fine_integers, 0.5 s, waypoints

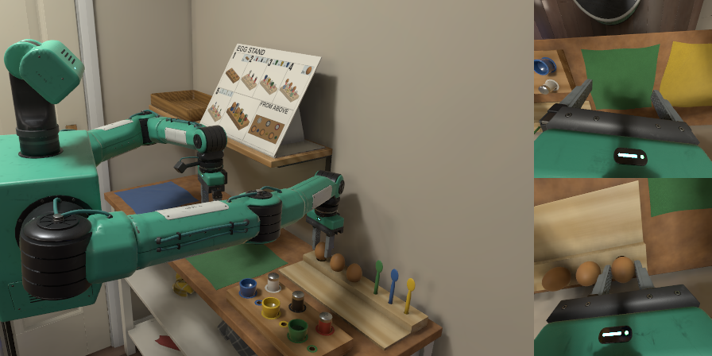R 760 67 60, -1 1 -100, -22 98 1, 42. L 460 200 178, 0 0 -100, 0 100 0, 110. Base. Camera 116 -977 741, 38 86 -35, 92 -39 3
76007,6687,5982,3490,-31167,-99,4194,45997,20004,17787,14,-31384,11,11000,0,0,0

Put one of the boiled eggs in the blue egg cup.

73658,5661,10279,3476,-31171,-109,3902,45967,20006,17809,15,-31399,-6,11000,1,0,-1
